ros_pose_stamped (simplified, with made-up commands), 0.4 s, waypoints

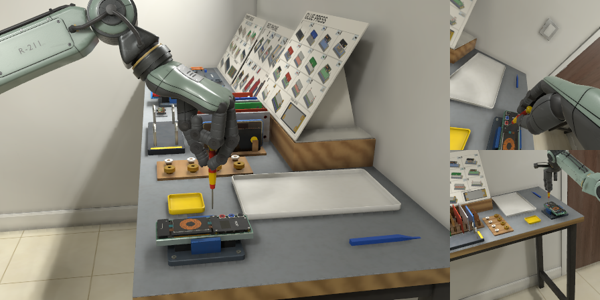R 590 -177 152, 7 -5 -100, 72 -69 8, 1, tips 21 45 149, 31 66 151, 7 62 150, -14 51 70. Base. Camera 245 -787 425, 49 80 -35, 85 -52 0
pose: {position: {x: 0.5895, y: -0.1773, z: 0.1519}, orientation: {x: 0.919, y: 0.392, z: 0.021, w: 0.036}}
gripper: {position: 0.0006}
thumb: {thumb_x: 0.0212, thumb_y: 0.0445, thumb_z: 0.1488}
index: {index_x: 0.0310, index_y: 0.0663, index_z: 0.1506}
middle: {middle_x: 0.0075, middle_y: 0.0622, middle_z: 0.1497}
ring: {ring_x: -0.0137, ring_y: 0.0505, ring_z: 0.0698}
base: {forward: 0.0000, left: 0.0000, turn_left: 0.000}

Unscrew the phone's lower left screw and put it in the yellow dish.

pose: {position: {x: 0.5924, y: -0.1764, z: 0.1520}, orientation: {x: 0.991, y: 0.127, z: 0.006, w: 0.044}}
gripper: {position: 0.0000}
thumb: {thumb_x: 0.0229, thumb_y: 0.0509, thumb_z: 0.1472}
index: {index_x: 0.0296, index_y: 0.0602, index_z: 0.1483}
middle: {middle_x: 0.0076, middle_y: 0.0624, middle_z: 0.1497}
ring: {ring_x: -0.0137, ring_y: 0.0505, ring_z: 0.0697}
